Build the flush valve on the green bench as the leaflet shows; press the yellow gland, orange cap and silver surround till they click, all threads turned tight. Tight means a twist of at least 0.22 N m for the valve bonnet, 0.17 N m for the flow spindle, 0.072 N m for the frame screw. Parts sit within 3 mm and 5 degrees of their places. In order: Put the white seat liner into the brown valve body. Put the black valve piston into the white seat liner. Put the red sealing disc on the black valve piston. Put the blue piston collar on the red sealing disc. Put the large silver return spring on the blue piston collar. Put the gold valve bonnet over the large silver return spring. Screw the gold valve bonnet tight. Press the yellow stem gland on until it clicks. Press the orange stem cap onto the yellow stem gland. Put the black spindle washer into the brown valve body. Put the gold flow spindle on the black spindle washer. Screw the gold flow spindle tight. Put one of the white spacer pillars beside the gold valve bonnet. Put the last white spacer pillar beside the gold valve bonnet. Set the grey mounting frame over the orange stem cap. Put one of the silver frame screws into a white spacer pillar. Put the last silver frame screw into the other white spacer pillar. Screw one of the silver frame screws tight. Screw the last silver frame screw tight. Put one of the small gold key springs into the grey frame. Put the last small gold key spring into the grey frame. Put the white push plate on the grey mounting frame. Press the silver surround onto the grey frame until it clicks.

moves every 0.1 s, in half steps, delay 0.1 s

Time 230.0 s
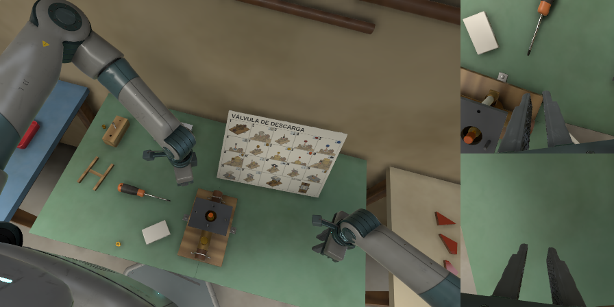C563 R595726285500600500547500588030e624612220 L480722337500600500471500596018e421606369

L378510596500454500500
L378512596500454502500e343526487
L379510598500454502500e350524479
L379510598500454502500e363516474
L379508598502454500511
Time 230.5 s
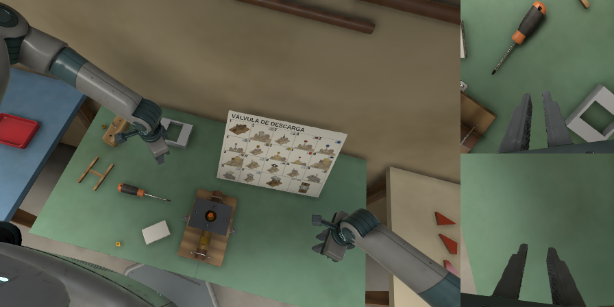C563 R595726285500600500547500588030e624612220 L457724356500600499442501581018e389611369

L379510598502454500500
L376510596502454500500
L378510596500454502500
L379510598500454502500
L381510597500454502500e438500471
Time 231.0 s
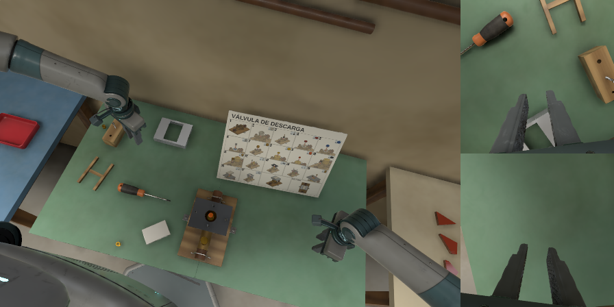C563 R595726285500600500547500588030e624612220 L433726376500600499419501559029e365611362

L381510597502454500500e442500472
L384514592502456500500e456502477
L393520586502460500500
L420532563500470500500
L448544541500480502500
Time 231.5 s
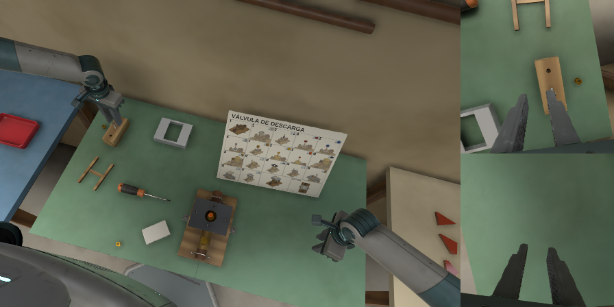C563 R594726285500600500547500588030e624613220 L411730395500600499405501532029e354612357

L475536518
L489522507502496502500
hold
hold
hold
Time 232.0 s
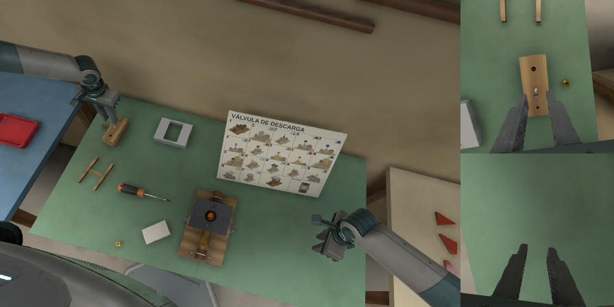C563 R595726286500600500547500588030e624613220 L406735399500600500404500526029e354615356

hold
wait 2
L502498498
L502498498
L502498498
hold
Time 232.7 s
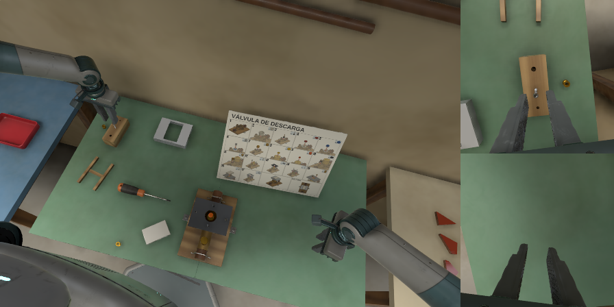C563 R595726285500600500547500588030e624613220 L406735399500600500404500526029e354615356

hold
L505510497
L509522496
L509530496
L506530499
L502520500
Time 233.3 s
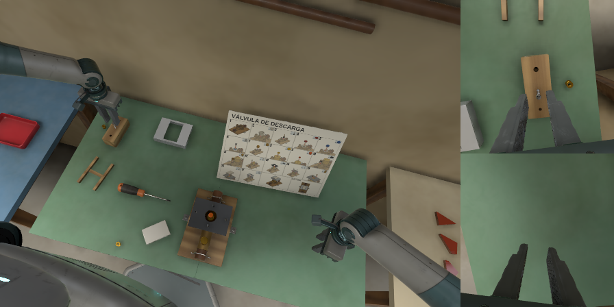C563 R595726285500600500547500588030e624613220 L408738398500600500404500526029e355617357

L500512498
hold
hold
L500498498
L500498498500500500471
